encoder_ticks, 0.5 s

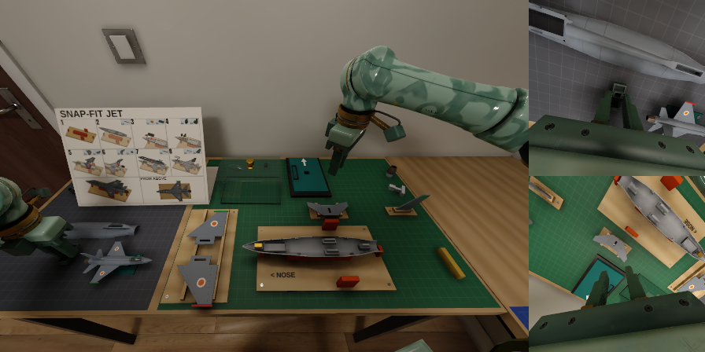R joints 107 60 -84 108 138 -122 57, 484 -299 983, 0 1 -100, -56 83 1, 30. L joints 51 48 -28 88 107 -134 -125, 527 401 827, 0 0 -100, -21 -98 0, 20. Torso joints 248. Base. Camera 185 -23 1287, 70 -20 -68, -28 -96 0
3260,2726,1094,3277,3619,657,2695,30,2630,2594,1725,3053,3263,520,631,20,248,0,0,2048

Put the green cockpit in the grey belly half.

3260,2726,1094,3277,3619,657,2694,30,2779,2652,1592,3153,3471,435,839,16,248,0,0,2048
